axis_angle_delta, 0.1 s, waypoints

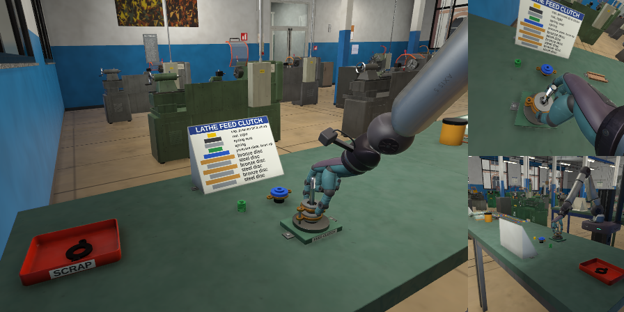R 493 -89 66, 13 30 -95, 94 -35 2, 29, tips 15 16 124, 16 76 125, 6 45 63, -10 43 56, -22 41 51. Base. Camera 73 385 395, 80 -50 -32, -54 -84 -3

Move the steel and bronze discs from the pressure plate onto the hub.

position: 0.0 0.0 -0.5; rotation: 0.05 0.26 -0.96 1.1; gripper: 1.4; thumb: 0.2 1.9 -0.3; index: 0.2 -1.9 -0.3; middle: 0.0 -0.1 0.1; ring: 0.0 0.0 0.0; little: 0.1 -0.1 0.1
base: 0.0 0.0 0.0
